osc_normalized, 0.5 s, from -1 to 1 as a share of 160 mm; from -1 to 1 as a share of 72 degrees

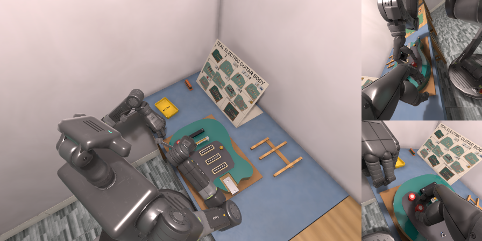R 328 26 905, -5 20 -98, 98 18 -1, 15, tips 15 30 124, 24 60 126, 6 61 124, -10 42 56, -22 42 50. L 303 172 931, 0 0 -100, 0 100 0, 25, tips 15 -27 125, 23 -67 126, 7 -67 125, -10 -40 66, -21 -39 59. Base. Camera 19 -339 1890, 37 41 -84, 65 -76 -9

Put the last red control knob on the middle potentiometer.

[0.000, -0.003, -0.003, 0.000, 0.000, 0.000, 1.00, 0.007, 0.000, 0.001, 0.000, 0.000, 0.000, 0.001, 0.004, 0.009, 0.003, 0.009, -0.004, 0.000, 0.000, 0.000, 0.000, 0.000, 0.000, 0.000, 0.000, 0.000, 0.47, 0.000, 0.000, 0.000, 0.000, 0.000, 0.000, 0.000, 0.000, 0.000, 0.000, 0.000, 0.000, 0.000, 0.000, 0.000, 0.000, 0.000, 0.000]
